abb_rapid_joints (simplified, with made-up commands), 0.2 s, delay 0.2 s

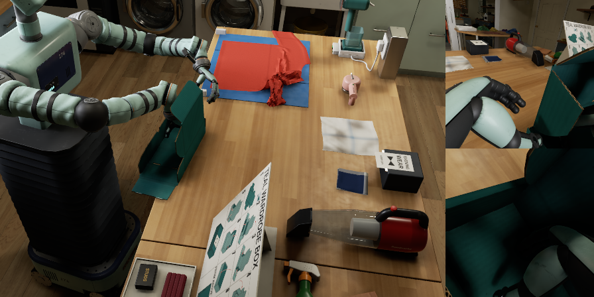R joints 94 20 -89 77 102 -79 86, 481 64 928, -36 -10 -93, 89 25 -37, 62, tips 12 3 105, 17 78 105, 4 77 105. L joints 32 51 -13 101 102 -65 55, 526 193 1031, -8 -79 -61, -99 10 0, 42, tips 13 -12 104, 18 -66 106, 3 -67 105. Torso joints 277. Base. Camera 1010 -1021 1966, -23 71 -67, 94 33 2
T_ROB_R: MoveAbsJ [94.4,20.3,-88.9,77.1,102.1,-79.0,86.2], v10, fine, tool0;
T_ROB_R: g_MoveTo 61.9;
T_ROB_R: Set_thumb [12.5,2.9,104.7];
T_ROB_R: Set_index [16.9,77.8,104.8];
T_ROB_R: Set_middle [4.0,76.8,105.4];
T_ROB_L: MoveAbsJ [32.2,51.1,-12.6,101.4,102.4,-65.4,55.0], v10, fine, tool0;
T_ROB_L: g_MoveTo 42.0;
T_ROB_L: Set_thumb [12.8,-12.0,104.4];
T_ROB_L: Set_index [17.7,-66.4,105.6];
T_ROB_L: Set_middle [3.2,-66.9,105.3];
Set_torso [276.6];
Set_base [0.0,0.0,0.0];

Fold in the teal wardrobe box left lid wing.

T_ROB_R: MoveAbsJ [97.9,26.8,-87.9,86.9,105.2,-81.2,91.5], v200, fine, tool0;
T_ROB_R: g_MoveTo 68.3;
T_ROB_R: Set_thumb [12.5,0.9,104.7];
T_ROB_R: Set_index [19.3,81.3,105.0];
T_ROB_R: Set_middle [3.0,80.4,105.4];
T_ROB_L: MoveAbsJ [28.8,60.0,-12.0,110.5,103.7,-69.8,57.5], v200, fine, tool0;
T_ROB_L: g_MoveTo 66.3;
T_ROB_L: Set_thumb [12.8,0.5,104.4];
T_ROB_L: Set_index [17.8,-78.9,105.6];
T_ROB_L: Set_middle [3.2,-79.4,105.3];
Set_base [0.0,0.1,0.0];
